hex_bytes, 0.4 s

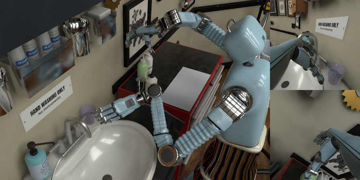R 30 677 1204, 0 100 0, -87 0 49, 108, tips 16 23 126, 25 155 127, 7 155 127, -11 156 122, -28 156 103. L -127 855 921, -59 69 43, 69 16 70, 93, tips 16 -34 127, 25 -144 127, 6 -144 127, -11 -145 122, -28 -147 106. Camera 988, 1 62 78, 100 -1 0

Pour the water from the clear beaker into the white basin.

8008008008008008000008008008008008008008008008008008008008008008007938C99849F58C952A233800800800800800800800800800800800800800800800
